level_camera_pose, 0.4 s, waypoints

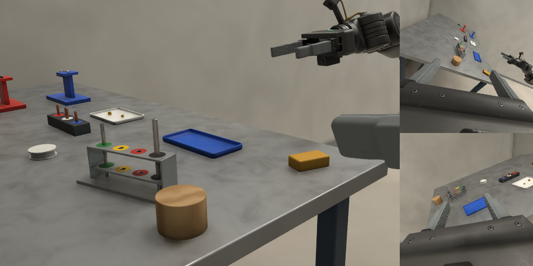R 173 99 865, -91 11 -40, -40 6 92, 76. L 123 49 232, -51 20 84, 79 -27 55, 110. Camera 271, -1 29 96, 100 4 0
R543525466409511460460506592076 L531512308449520584579473555110

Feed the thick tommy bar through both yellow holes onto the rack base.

R520525433417545468466505594036
